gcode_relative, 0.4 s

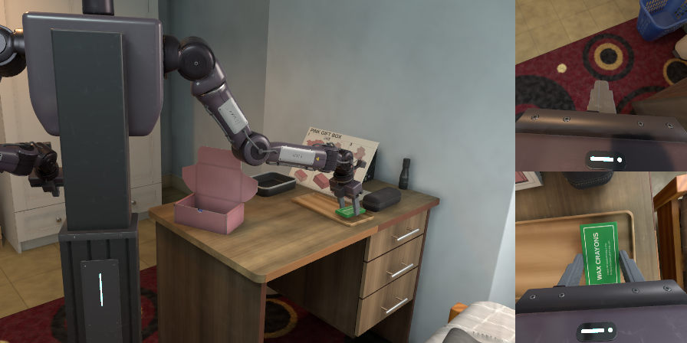R 267 -792 38, 15 -32 -94, -90 -44 0, 55. L 389 203 86, 64 0 -77, 0 -100 0, 0. Base. Camera -1108 -139 610, 93 -21 -29, -21 -98 4

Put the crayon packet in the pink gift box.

T1 G91 G1 X-16.2 Y52.1 Z66.7 A-0.3 B-0.1 C-8.4 S45.2
T2 G91 G1 X0.0 Y0.3 Z-0.1 A0.0 B0.0 C0.0 S0.1
